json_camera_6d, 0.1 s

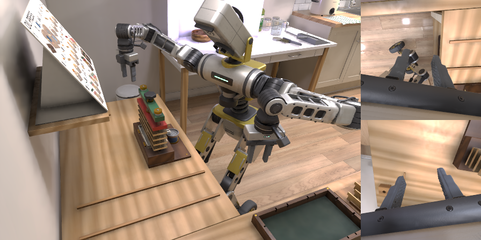R -240 -203 1214, -1 83 56, 71 40 -58, 59. L 248 123 835, -2 83 56, -100 3 -8, 41. Base. Camera 1539, 2 -83 -56
{"right": {"position": [-0.240, -0.203, 1.214], "rotation": [0.707, -0.388, 0.592, 0.708, 0.399, -0.583], "gripper": 0.059}, "left": {"position": [0.248, 0.123, 0.835], "rotation": [0.083, 0.561, -0.823, -0.996, 0.034, -0.078], "gripper": 0.041}, "base": [0.000, 0.000, 0.000]}

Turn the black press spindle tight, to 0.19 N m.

{"right": {"position": [-0.241, -0.203, 1.218], "rotation": [0.699, -0.387, 0.601, 0.715, 0.401, -0.573], "gripper": 0.059}, "left": {"position": [0.248, 0.123, 0.835], "rotation": [0.084, 0.561, -0.824, -0.996, 0.034, -0.078], "gripper": 0.041}, "base": [0.000, 0.000, 0.000]}
